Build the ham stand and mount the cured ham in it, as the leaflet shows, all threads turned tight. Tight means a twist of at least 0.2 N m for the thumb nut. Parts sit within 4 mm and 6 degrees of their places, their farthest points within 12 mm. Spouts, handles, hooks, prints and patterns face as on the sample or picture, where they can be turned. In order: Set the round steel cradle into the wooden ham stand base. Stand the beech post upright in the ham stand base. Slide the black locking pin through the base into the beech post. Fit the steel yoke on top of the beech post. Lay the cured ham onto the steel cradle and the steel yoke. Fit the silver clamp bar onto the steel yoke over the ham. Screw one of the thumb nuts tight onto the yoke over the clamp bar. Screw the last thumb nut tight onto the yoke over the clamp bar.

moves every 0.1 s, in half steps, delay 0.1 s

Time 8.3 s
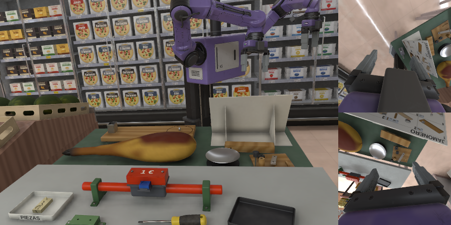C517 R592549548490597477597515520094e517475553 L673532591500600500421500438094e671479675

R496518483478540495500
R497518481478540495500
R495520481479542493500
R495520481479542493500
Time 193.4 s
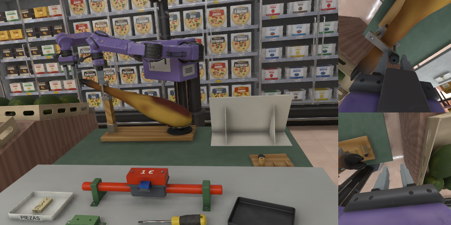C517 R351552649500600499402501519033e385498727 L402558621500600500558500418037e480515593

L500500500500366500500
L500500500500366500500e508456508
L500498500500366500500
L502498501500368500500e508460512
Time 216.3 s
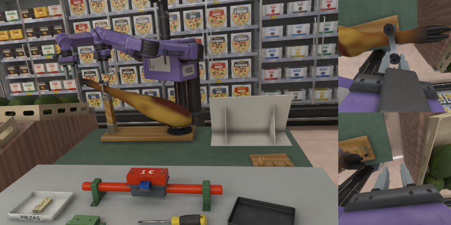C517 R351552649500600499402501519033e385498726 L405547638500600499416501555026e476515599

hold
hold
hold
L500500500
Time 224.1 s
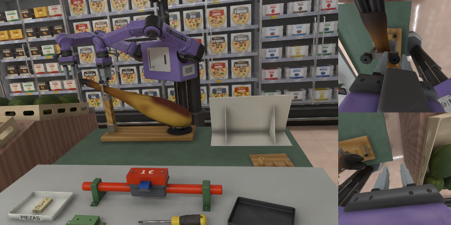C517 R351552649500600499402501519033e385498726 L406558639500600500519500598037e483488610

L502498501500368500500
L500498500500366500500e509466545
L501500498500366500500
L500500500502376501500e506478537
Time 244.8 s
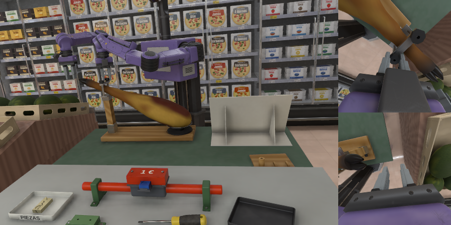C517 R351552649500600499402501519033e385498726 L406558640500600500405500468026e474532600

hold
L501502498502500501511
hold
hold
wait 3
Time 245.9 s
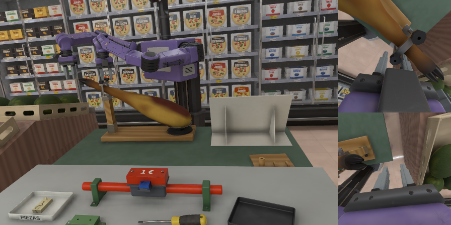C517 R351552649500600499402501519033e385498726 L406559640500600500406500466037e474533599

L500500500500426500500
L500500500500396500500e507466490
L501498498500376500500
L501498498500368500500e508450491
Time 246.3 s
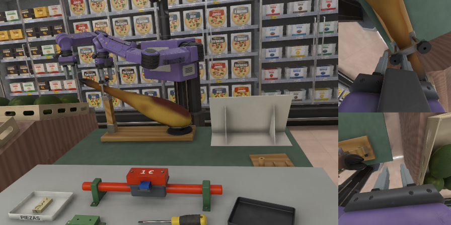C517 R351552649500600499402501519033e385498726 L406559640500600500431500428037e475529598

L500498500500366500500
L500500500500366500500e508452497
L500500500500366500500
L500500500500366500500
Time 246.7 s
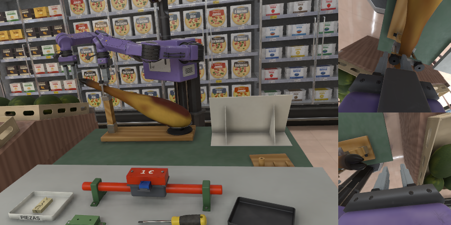C517 R351552649500600499402501519033e385498726 L406559639500600500507500400037e476520597

L502500501500368500500e512448503
L500498500500368500500
L502498501500366500500e509456508
L500498500500366500500
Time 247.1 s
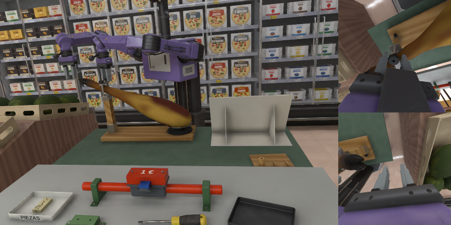C517 R351552649500600499402501519033e385498726 L406559640500600500578500438037e478510597

L500500500500366500500
L500500500500366500500e511450520
L500500500500366500500
L502500501500366500500e510456524
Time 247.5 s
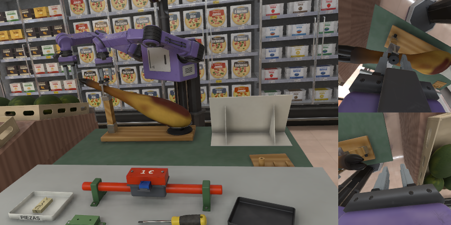C517 R351552649500600499402501519033e385498726 L406559640500600500596500527037e480499601

L501498498500366500500
L501498498500368500500e512456529
L500498500500368500500
L500500500500366500500e509460536
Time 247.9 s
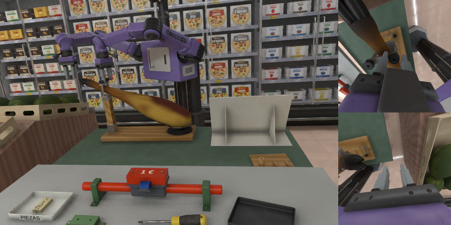C517 R351552649500600499402501519033e385498726 L406559639500600500545500589037e482491607

L500500500500366500500
L500500500500366500500
L502500501500366500500e509466545
L502498501500366500500
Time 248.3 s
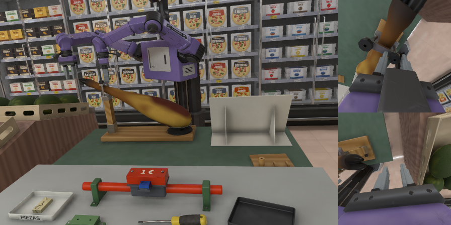C517 R351552649500600499402501519033e385498726 L406559639500600500474500597037e483485613

L502500501500378500500
L501498498500396500500e503486528
L500500500500426500500e501496507
L500500500500460500500
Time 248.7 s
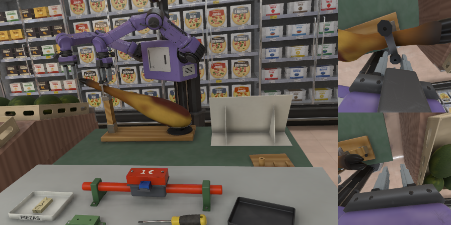C517 R351552650500600499402501519033e385498726 L406558640500600500414500550037e485480621

hold
hold
L500500500500500500483
hold
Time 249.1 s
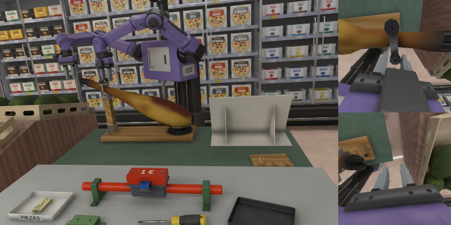C517 R351552649500600499402501519033e385498726 L406559640500600500410500545029e485481620

hold
hold
L503500499500516500500
L503500499500540500500
L503500499500574500490e496516468
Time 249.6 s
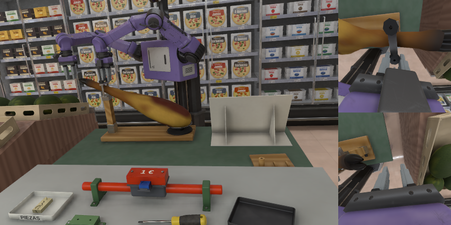C517 R351552649500600499402501519033e385498726 L406559640500600500413500549027e484481620

L503500499500604500500
L501500498500622500500
L501500498500630500500e492536453
L501500498499632502500
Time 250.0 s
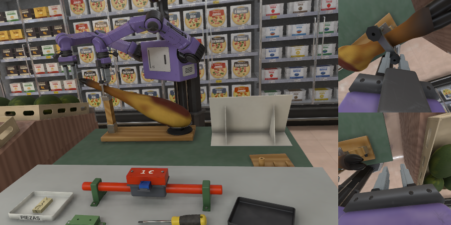C517 R351552649500600499402501519033e385498727 L406559640500600500450500587026e484484614

L501500498499634502500e493542456
L500500500499634502500
L500500500499634502500e491546464
L500500500499634502500
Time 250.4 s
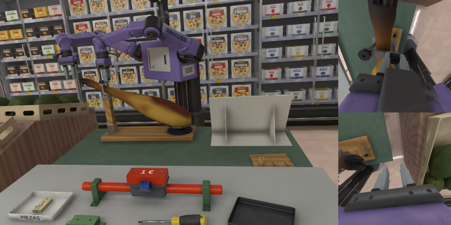C517 R351552649500600499402501519033e385498727 L406559639501600500530499595026e482492606

L500500500501634503500e492546468
L500500500501634503500
L500500500501634503500e491550475
L500500500501634503500
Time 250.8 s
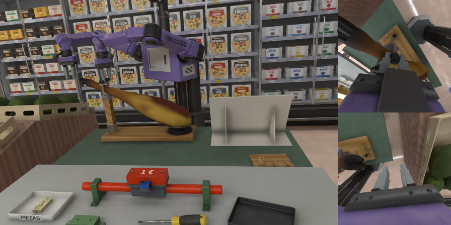C517 R351552649500600499402501519033e385498726 L406559639501600500595499532026e480502600

L502500501501634503500e490556478
L500500500501636503500
L499500502501638503500e491556485
L499500502503640503500
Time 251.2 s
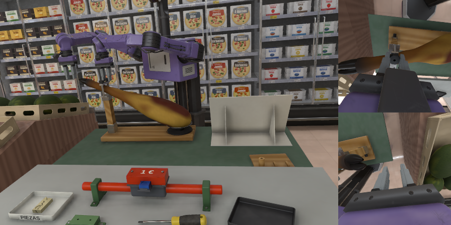C517 R351552649500600499402501519033e385498726 L406559639502600499589498453026e478511598

L501500503503640503500e491560490
L502500501504642502500
L502500501502642501500e493562497
L502500501502644501500
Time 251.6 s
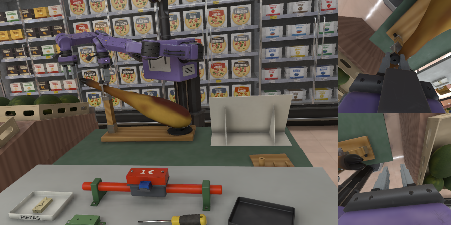C517 R351552649500600499402501519033e385498726 L406559639500600499527499404027e476520597

L502500501500644500490e491556507
L502500501500644500500
L502500501500642500500
L503502499498630499500
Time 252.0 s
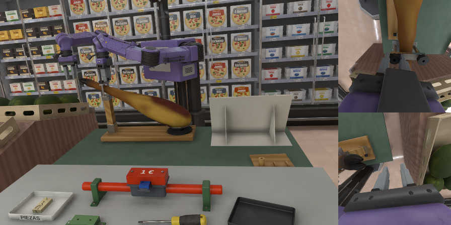C517 R351552649500600499402501519033e385498726 L406559640499600500454500411027e475527598

L501502498498612499500
L501502498498582499500
L500502500498546499500
L500502500497520501500
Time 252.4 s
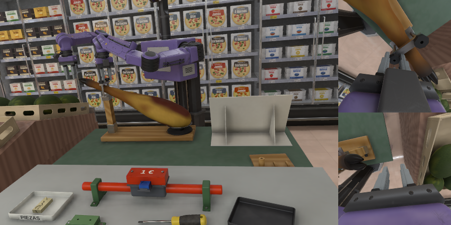C517 R351552649500600499402500519033e385498726 L406559639500600501407500463028e474533600

hold
hold
hold
L500502500500504500511
hold
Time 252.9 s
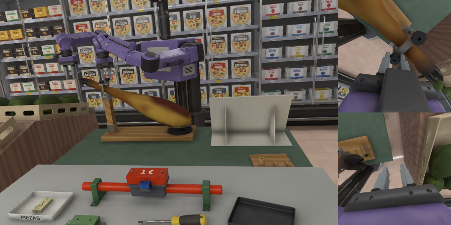C517 R351552649500600499402501519033e385498726 L406559639500600501406500466032e474533600

hold
hold
L500500500499496502500
L500500500499488502500
L500500500500462500500
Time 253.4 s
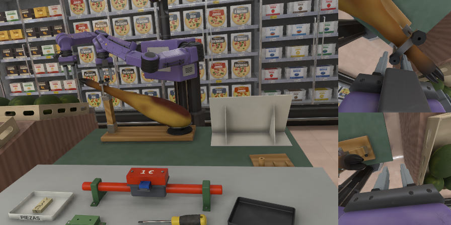C517 R351552649500600499402501519033e385498726 L406559639500600500406500467038e474534600

L500498500500422500500
L501500498500388500500e508456486
L503500499500370500500
L503500499500366500500e508450491
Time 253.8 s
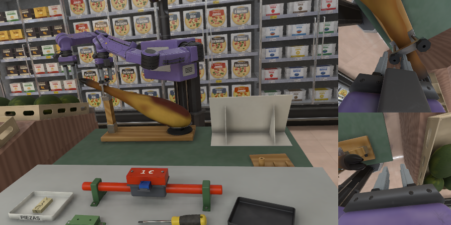C517 R351552649500600499402501519033e385498726 L406559640500600500426500433038e475529598

L502500501500366500500
L501500498500366500500e510452496
L501500498502366501500
L502500496502366501500e511452500
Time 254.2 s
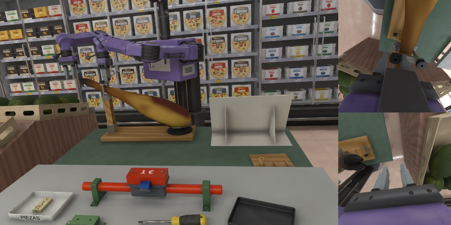C517 R351552650500600499402501519033e385498727 L406559640500600499500499400038e476519597

L503500499500366500500
L503502499500366500500e509452508
L502500501500366500500
L504500502502366501500e508454512
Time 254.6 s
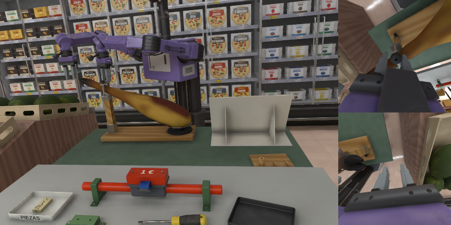C517 R351552649500600499402501519033e385498726 L406559639500600499581500441037e479508598

L504500502503366499500
L502498501500366500500
L500498500500366500500e510452524
L500500500500366500500
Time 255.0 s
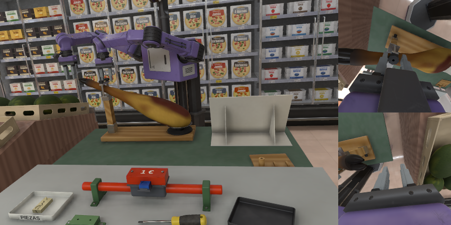C517 R351552649500600499402500519033e385498726 L406559639500600500598500520038e481498602

R499500502 L500500500500368500500
L500500500500368500500e508456532
R503500499 L503500499500366500500
L503500499502366501500
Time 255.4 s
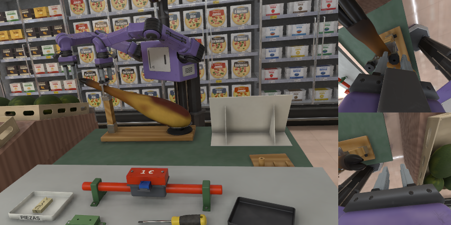C517 R351552650501600499402501519033e385498727 L406559640500600500560500580038e482492606

L503500499500366500500e509464541
L503500499500388500500
L500500500500426500500
L501500498500462500500
